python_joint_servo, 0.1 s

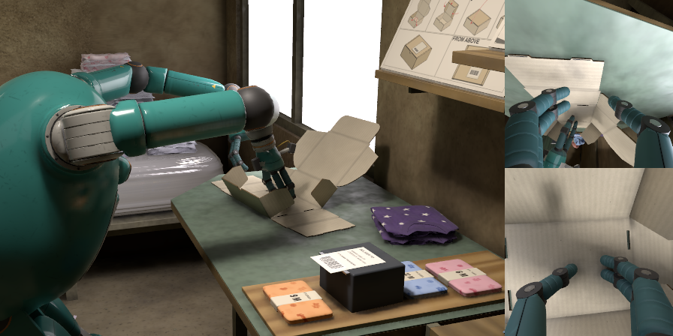R joints 120 28 -93 77 -98 72 -20, 589 42 22, 30 -4 -95, 13 -99 8, 33, tips 0 -26 145, 12 25 147, -12 25 147. L joints 96 76 -79 72 -47 64 14, 606 286 46, 9 -57 -82, 99 15 1, 56, tips 0 37 146, 12 -36 147, -12 -35 147. Torso joints 391. Base. Camera -74 -1456 571, 35 90 -27, 93 -36 0
right.servo_j([2.087, 0.486, -1.618, 1.345, -1.719, 1.258, -0.345])
right.gripper.move(0.033)
right.move_thumb(0.000, -0.026, 0.145)
right.move_index(0.012, 0.025, 0.147)
right.move_middle(-0.012, 0.025, 0.147)
left.servo_j([1.678, 1.328, -1.387, 1.253, -0.824, 1.124, 0.242])
left.gripper.move(0.056)
left.move_thumb(0.000, 0.037, 0.146)
left.move_index(0.012, -0.036, 0.147)
left.move_middle(-0.012, -0.035, 0.147)
torso.move(0.391)
base.move(0.000, 0.000, 0.000)

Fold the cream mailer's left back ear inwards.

right.servo_j([2.077, 0.466, -1.632, 1.322, -1.723, 1.261, -0.349])
right.gripper.move(0.044)
right.move_thumb(0.000, -0.036, 0.148)
left.servo_j([1.679, 1.323, -1.386, 1.244, -0.823, 1.128, 0.239])
left.move_thumb(0.000, 0.038, 0.146)
left.move_middle(-0.012, -0.036, 0.147)
